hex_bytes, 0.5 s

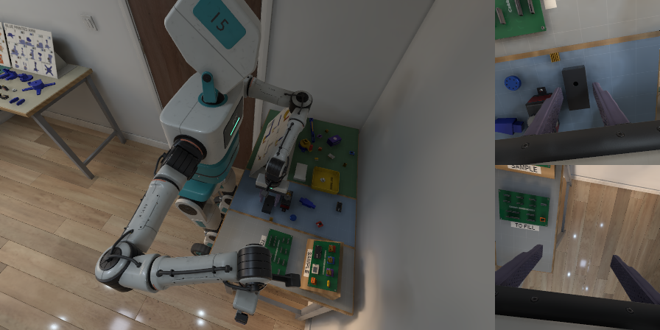R 25 707 113, 0 100 0, -30 0 -95, 128. L 123 929 513, 0 100 0, -95 0 32, 56. Base. Camera 971, 2 79 61, 100 -3 0

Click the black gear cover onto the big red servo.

8008008008008008000007FA7FD8C0800800800DF0800800800
